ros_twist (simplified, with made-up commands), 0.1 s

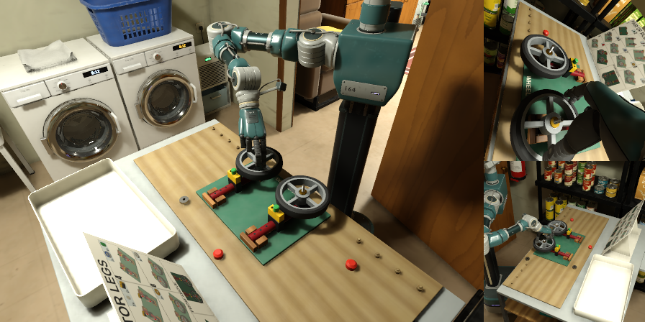R 386 -215 114, 0 0 -100, 82 57 0, 96, tips 16 -10 124, 23 105 124, 6 97 126, -10 40 66, -22 39 60. Base. Camera 1060 118 703, -67 -39 -64, -47 88 -5

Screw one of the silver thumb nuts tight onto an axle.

twist: {linear: {x: 0.000, y: 0.000, z: 0.000}, angular: {x: 0.00, y: 0.00, z: 0.00}}
gripper: {position: 0.096}
thumb: {thumb_x: 0.000, thumb_y: 0.000, thumb_z: 0.000}
index: {index_x: 0.000, index_y: 0.000, index_z: 0.000}
middle: {middle_x: 0.000, middle_y: 0.000, middle_z: 0.000}
ring: {ring_x: 0.000, ring_y: 0.000, ring_z: 0.000}
little: {little_x: 0.000, little_y: 0.000, little_z: 0.000}
cmd_vel: {linear: {x: 0.000, y: 0.000}, angular: {z: 0.00}}
